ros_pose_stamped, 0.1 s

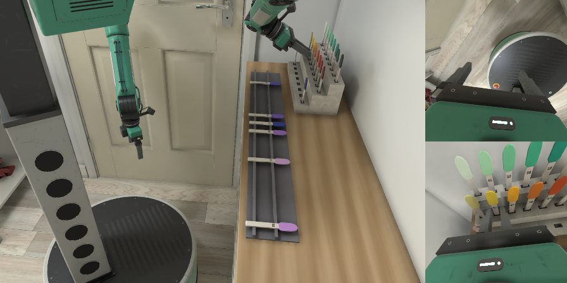R 751 -24 933, 70 -49 -52, -57 -82 0, 19. L 175 253 526, 0 0 -100, -2 -100 0, 110. Camera -77 -839 1412, 39 68 -62, 88 -48 1
right_pose: {position: {x: 0.7509, y: -0.0244, z: 0.9335}, orientation: {x: 0.833, y: -0.261, z: 0.466, w: 0.146}}
right_gripper: {position: 0.0189}
left_pose: {position: {x: 0.1753, y: 0.2532, z: 0.5258}, orientation: {x: 1.000, y: -0.008, z: 0.001, w: 0.001}}
left_gripper: {position: 0.1100}

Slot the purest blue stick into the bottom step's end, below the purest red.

right_pose: {position: {x: 0.7199, y: -0.0037, z: 0.9470}, orientation: {x: 0.867, y: -0.272, z: 0.398, w: 0.124}}
left_pose: {position: {x: 0.1751, y: 0.2528, z: 0.5259}, orientation: {x: 1.000, y: -0.007, z: 0.001, w: 0.000}}
